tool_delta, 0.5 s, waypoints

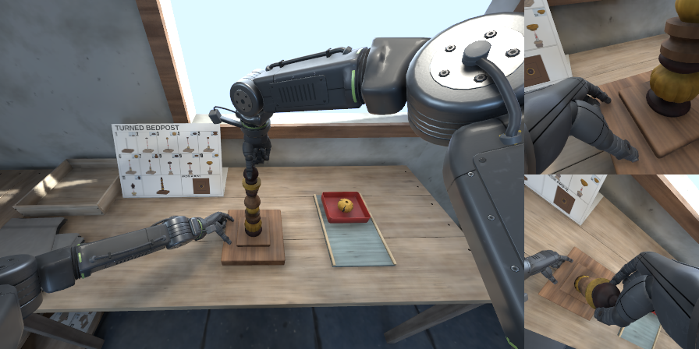R -28 346 392, -5 88 -48, 9 48 87, 21, tips 12 15 104, 12 60 105, 6 38 53, -9 35 47, -18 35 43. L -109 610 392, 58 82 -1, -2 0 -100, 51, tips 15 4 105, 13 -83 105, 5 -36 61, -8 -34 54, -18 -33 49. Base. Head 0 42. Camera 1434, 0 67 74, 100 0 0

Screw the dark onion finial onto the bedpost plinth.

R496498502500573630484t502518496i502484496m500500500r500500500l500500500 L499500502500500500499t498500500i499501500m500500500l500500500 B500500500
